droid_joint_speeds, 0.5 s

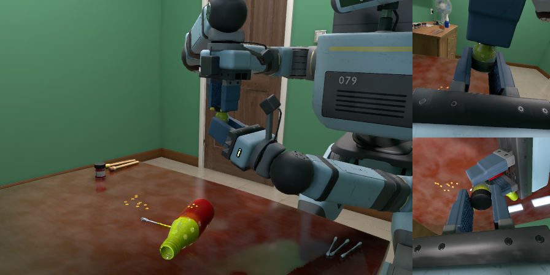R joints 92 21 -79 72 -92 101 -118, 709 -120 236, 0 0 -100, 18 98 0, 27. L joints 47 -8 -26 60 -61 61 -83, 710 -121 190, -2 -94 34, -100 2 1, 26. Torso joints 149. Camera 1269 302 326, -75 -62 -22, -64 77 3

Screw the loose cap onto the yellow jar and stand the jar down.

[-0.01, 0.00, 0.02, -0.01, -0.01, 0.01, 2.05, 0.99, -0.15, 0.02, -0.02, 0.26, -0.16, -0.42, 0.03, 0.78, 0.000]
